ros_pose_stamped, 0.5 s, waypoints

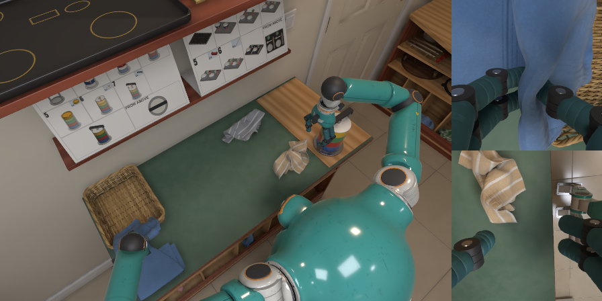R 339 -252 285, 0 -1 -100, -100 0 0, 55, tips 0 -37 145, 12 35 146, -12 36 146. L 404 471 107, 35 2 -94, 93 5 35, 2, tips 0 14 144, 12 -5 145, -12 -5 146. Base. Camera -31 357 1148, 48 -29 -83, -55 -84 -3
right_pose: {position: {x: 0.3389, y: -0.2517, z: 0.2849}, orientation: {x: 0.706, y: -0.709, z: 0.003, w: 0.002}}
right_gripper: {position: 0.0550}
right_thumb: {thumb_x: 0.0000, thumb_y: -0.0367, thumb_z: 0.1454}
right_index: {index_x: 0.0115, index_y: 0.0351, index_z: 0.1462}
right_middle: {middle_x: -0.0115, middle_y: 0.0356, middle_z: 0.1463}
left_pose: {position: {x: 0.4043, y: 0.4707, z: 0.1067}, orientation: {x: 0.676, y: 0.715, z: 0.131, w: 0.123}}
left_gripper: {position: 0.0018}
left_thumb: {thumb_x: 0.0000, thumb_y: 0.0137, thumb_z: 0.1443}
left_index: {index_x: 0.0115, index_y: -0.0052, index_z: 0.1454}
left_middle: {middle_x: -0.0115, middle_y: -0.0051, middle_z: 0.1458}
base: {forward: 0.0000, left: 0.0000, turn_left: 0.000}

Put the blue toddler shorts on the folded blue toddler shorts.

right_gripper: {position: 0.0554}
right_index: {index_x: 0.0115, index_y: 0.0354, index_z: 0.1462}
right_middle: {middle_x: -0.0115, middle_y: 0.0359, middle_z: 0.1463}
left_pose: {position: {x: 0.3264, y: 0.4718, z: 0.0730}, orientation: {x: 0.674, y: 0.713, z: 0.143, w: 0.133}}
left_gripper: {position: 0.0000}
left_thumb: {thumb_x: 0.0000, thumb_y: -0.0144, thumb_z: 0.1279}
left_index: {index_x: 0.0115, index_y: 0.0154, index_z: 0.1340}
left_middle: {middle_x: -0.0115, middle_y: 0.0173, middle_z: 0.1329}
base: {forward: 0.0000, left: -0.0001, turn_left: 0.000}
